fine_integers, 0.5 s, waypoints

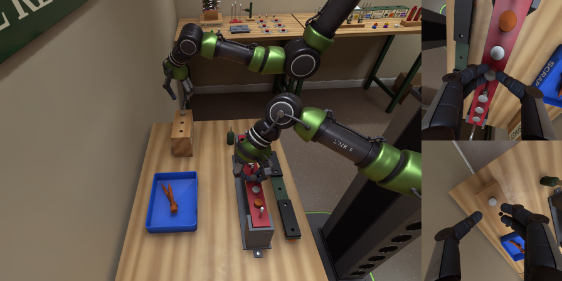R 640 -300 191, 0 0 -100, -91 41 0, 32, tips 0 -25 145, 12 24 146, -12 23 146. L 405 48 139, -9 -1 -100, 98 19 -9, 11, tips 0 14 143, 12 -13 146, -12 -14 146. Base. Camera 513 455 684, 2 -72 -69, -100 1 -3
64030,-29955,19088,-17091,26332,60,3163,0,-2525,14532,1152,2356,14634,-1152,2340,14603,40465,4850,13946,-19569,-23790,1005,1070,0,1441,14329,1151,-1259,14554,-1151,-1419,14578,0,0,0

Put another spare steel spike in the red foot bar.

64045,-29959,19089,-17091,26332,61,3177,0,-2446,14557,1151,2366,14628,-1152,2350,14597,40514,4868,14562,-19542,-23797,1015,1610,0,1791,14365,1152,-1570,14584,-1152,-1722,14606,-4,4,5
